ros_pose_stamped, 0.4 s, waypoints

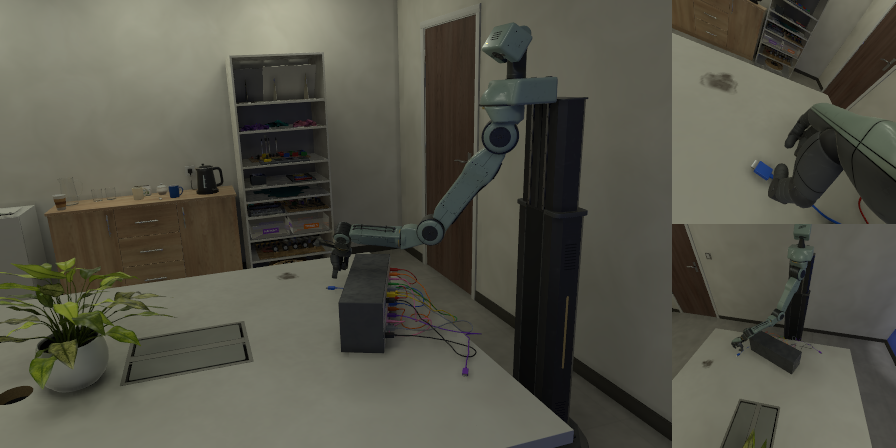R 604 -407 804, 16 -4 -99, -26 -97 -1, 17, tips 22 31 129, 23 82 130, 8 53 89, -13 48 80. Base. Camera 927 1598 1574, -16 -95 -26, -98 18 -5
pose: {position: {x: 0.6036, y: -0.4072, z: 0.8044}, orientation: {x: 0.988, y: -0.131, z: 0.080, w: 0.008}}
gripper: {position: 0.0174}
thumb: {thumb_x: 0.0220, thumb_y: 0.0308, thumb_z: 0.1290}
index: {index_x: 0.0228, index_y: 0.0818, index_z: 0.1305}
middle: {middle_x: 0.0082, middle_y: 0.0529, middle_z: 0.0893}
ring: {ring_x: -0.0134, ring_y: 0.0482, ring_z: 0.0796}
base: {forward: 0.0000, left: 0.0000, turn_left: 0.000}

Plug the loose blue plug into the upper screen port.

pose: {position: {x: 0.6152, y: -0.4003, z: 0.7441}, orientation: {x: 0.991, y: -0.110, z: 0.080, w: 0.006}}
gripper: {position: 0.0185}
thumb: {thumb_x: 0.0221, thumb_y: 0.0299, thumb_z: 0.1289}
index: {index_x: 0.0227, index_y: 0.0818, index_z: 0.1304}
middle: {middle_x: 0.0082, middle_y: 0.0529, middle_z: 0.0894}
ring: {ring_x: -0.0133, ring_y: 0.0482, ring_z: 0.0797}
base: {forward: 0.0001, left: 0.0000, turn_left: 0.000}
